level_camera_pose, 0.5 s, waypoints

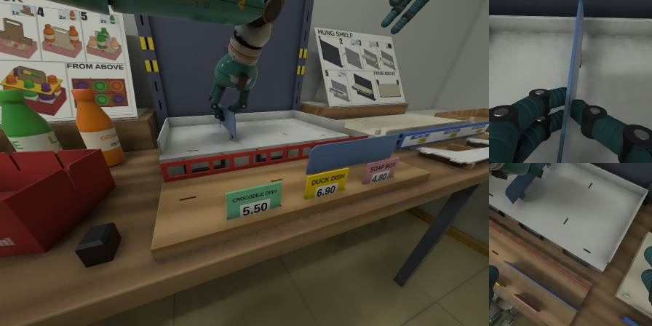R 251 -107 349, -46 82 34, 59 -1 81, 126, tips 0 -75 146, 12 74 147, -12 74 147. L -53 73 449, -33 81 49, 91 13 40, 0, tips 0 6 144, 12 -7 146, -12 -7 146. Base. Head -19 26. Camera 141, 0 44 90, 100 0 0
R563473337454582534559499581126t500500500i500500500m500500500 L487518362467581549591513540000t500500500i500500500m500500500 B500500500 E500500

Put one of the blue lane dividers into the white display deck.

L487522362467581549591513540000t500469479i500527484m500527484
